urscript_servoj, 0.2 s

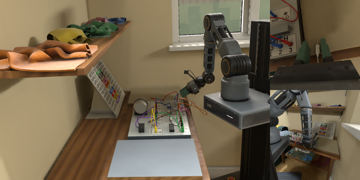R joints 99 45 131 107 55 6, 152 -380 63, 73 -40 -55, -48 -88 0, 29. Torso joints 498. Base. Camera 1025 1191 676, -32 -90 -31, -93 35 -6
servoj([1.7195, 0.7784, 2.2826, 1.8711, 0.9634, 0.0973])
rq_move(175)
set_torso([0.498])
set_base([0.000, 0.000, 0.0000])

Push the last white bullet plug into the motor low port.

servoj([1.7156, 0.7917, 2.3000, 1.9480, 0.9703, 0.0607])
rq_move(210)
set_base([0.000, 0.000, 0.0001])
